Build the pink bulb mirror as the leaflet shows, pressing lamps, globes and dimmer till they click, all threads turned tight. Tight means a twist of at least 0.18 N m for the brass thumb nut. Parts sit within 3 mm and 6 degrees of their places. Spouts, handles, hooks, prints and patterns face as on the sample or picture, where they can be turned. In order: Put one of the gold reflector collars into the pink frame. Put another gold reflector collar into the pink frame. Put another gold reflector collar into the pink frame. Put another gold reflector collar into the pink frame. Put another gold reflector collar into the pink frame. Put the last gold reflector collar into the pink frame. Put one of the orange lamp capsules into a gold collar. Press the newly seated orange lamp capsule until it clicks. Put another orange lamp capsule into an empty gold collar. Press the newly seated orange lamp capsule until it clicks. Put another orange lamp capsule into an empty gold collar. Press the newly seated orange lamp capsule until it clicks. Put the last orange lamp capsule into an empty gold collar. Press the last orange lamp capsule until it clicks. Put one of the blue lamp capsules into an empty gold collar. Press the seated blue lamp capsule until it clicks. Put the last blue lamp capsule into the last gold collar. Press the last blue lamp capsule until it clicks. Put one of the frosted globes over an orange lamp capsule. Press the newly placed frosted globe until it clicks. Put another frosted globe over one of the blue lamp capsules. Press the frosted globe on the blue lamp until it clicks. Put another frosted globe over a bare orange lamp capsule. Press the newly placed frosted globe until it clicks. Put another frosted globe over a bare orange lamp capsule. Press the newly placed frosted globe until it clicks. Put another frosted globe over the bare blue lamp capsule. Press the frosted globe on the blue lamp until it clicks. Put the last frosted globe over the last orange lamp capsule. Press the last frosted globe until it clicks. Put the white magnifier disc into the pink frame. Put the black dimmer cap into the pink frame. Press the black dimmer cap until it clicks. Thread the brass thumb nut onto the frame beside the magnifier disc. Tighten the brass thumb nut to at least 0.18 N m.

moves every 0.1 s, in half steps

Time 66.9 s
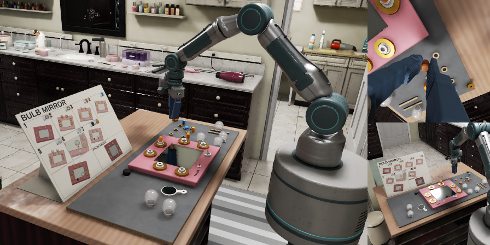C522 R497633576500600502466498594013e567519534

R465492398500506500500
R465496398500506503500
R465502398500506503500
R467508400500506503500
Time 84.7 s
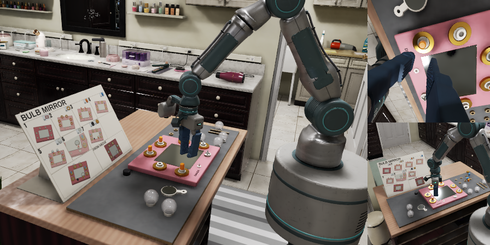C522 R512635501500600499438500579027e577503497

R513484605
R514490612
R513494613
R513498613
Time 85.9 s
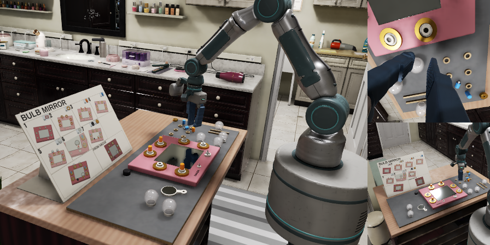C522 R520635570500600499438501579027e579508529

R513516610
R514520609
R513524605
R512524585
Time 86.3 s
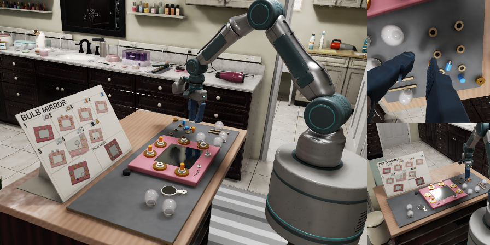C522 R522640592500600499438501578027e577515542

R510520560
R505512530
hold
hold
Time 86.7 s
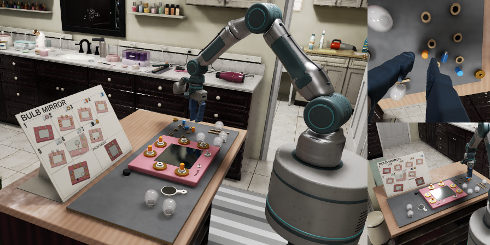C522 R523642598500600500438500578027e577519547

hold
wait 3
R499500498
hold
hold
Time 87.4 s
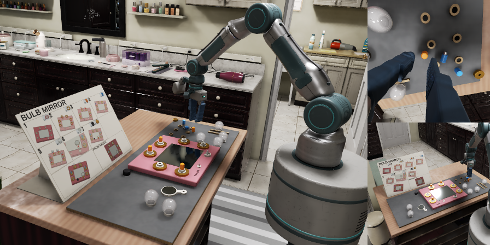C522 R522641598500600500438500579027e577519547

hold
R500520497
R500540497
R500556494
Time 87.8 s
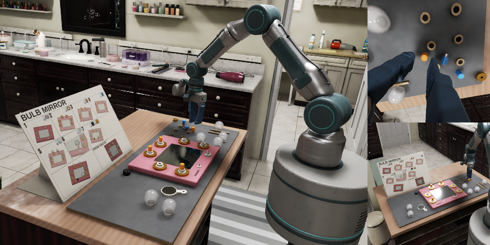C522 R522645598500600500438500579027e575521548

R500554494
R502540493
R503524495
hold
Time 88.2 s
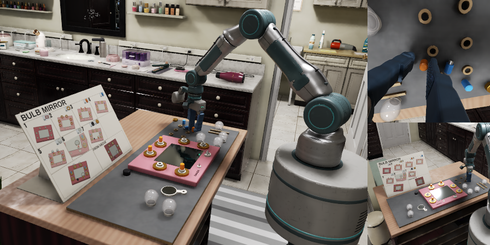C522 R522654597500600500438500579027e573525550

hold
hold
R502500499500500500482
hold
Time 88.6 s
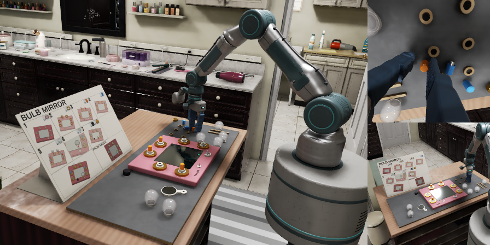C522 R522654596500600500438500579023e573525550

hold
hold
hold
hold
R502502499500500500492
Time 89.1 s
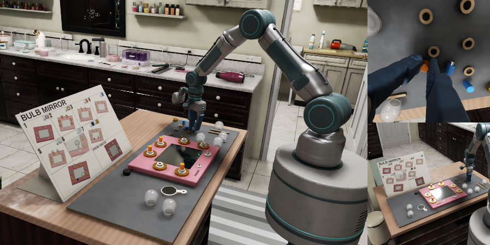C522 R522654596500600500438500579014e573525550

hold
hold
R502488496
R504472489
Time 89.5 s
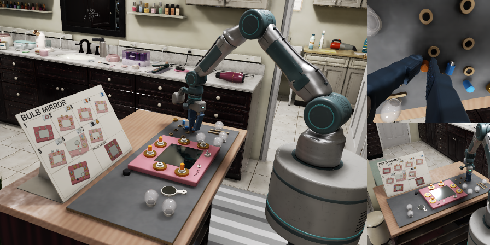C522 R522653596500600500438500579013e573524549

R506452474501500502500
R511444454
R512444434
R515454419500500500500
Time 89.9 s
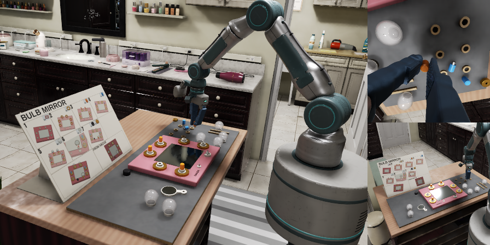C522 R524642588499600501438499579013e578515541

R517468409501500502500
R519480405
R519490402500500500500
R517500403500500500500
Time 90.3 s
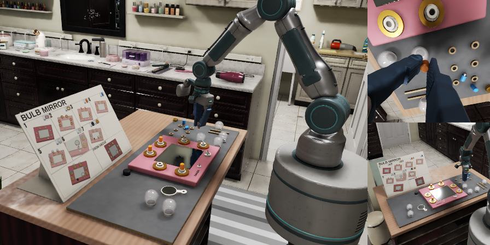C522 R527637569498600502438497579013e583506529

R517512403
R518522408501500502500
R514524424
R511522446
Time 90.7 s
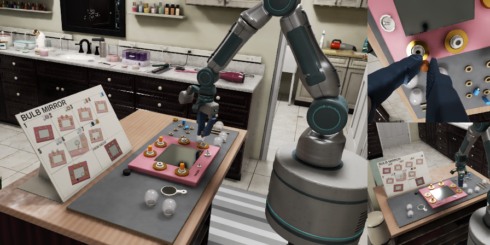C522 R530640550498600504438495579013e584502521

R506512474
R503506492
hold
hold
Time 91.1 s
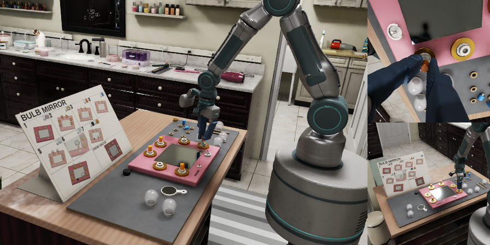C522 R531642547498600503438496579013e583503520

hold
hold
R503500500
R504500502
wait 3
R503506497
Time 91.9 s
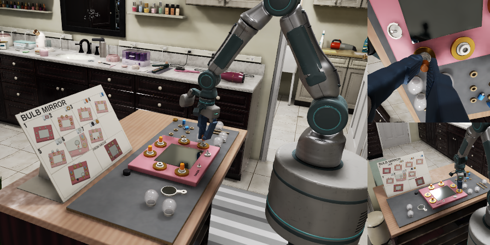C522 R531642547498600503438496579013e583502520

R503510497
R503514497
R502514499
R502514499
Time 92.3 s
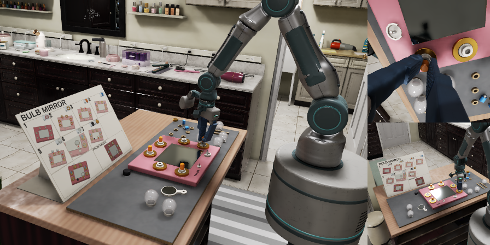C522 R531644547498600503438496579013e582503520

R502512499
hold
hold
hold
R503502500498500501513
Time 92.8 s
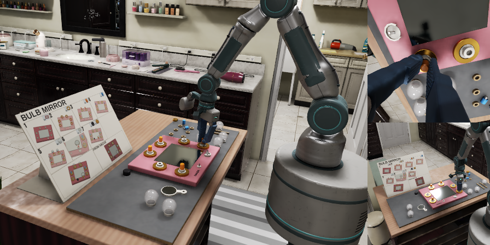C522 R531645547498600503438496579013e581504521

hold
hold
hold
hold
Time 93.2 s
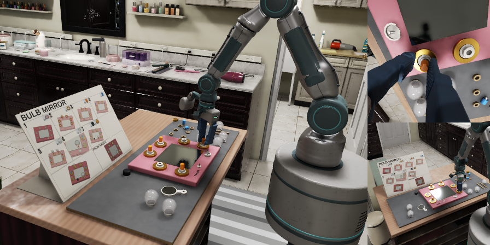C522 R531645547497600503438496579027e581504521

hold
R501502502
R500498503
R500476503497500497500
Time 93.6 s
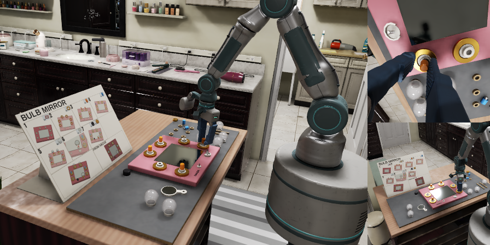C522 R531645547497600503438496579027e581504521

R503456497495500494500
R511464488
R519490479
R515512484
